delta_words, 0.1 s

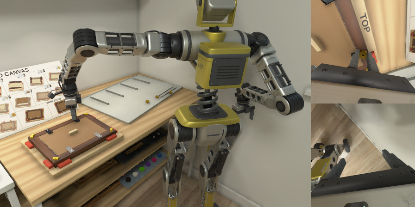R 535 652 1073, 20 98 3, 93 -20 31, 110. L -392 573 935, 0 100 0, -29 0 96, 22. Base. Camera 637, 2 46 89, 100 -4 0

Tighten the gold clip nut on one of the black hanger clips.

R right 0 L right 1 down 1 cw 29 close 22 B500500500
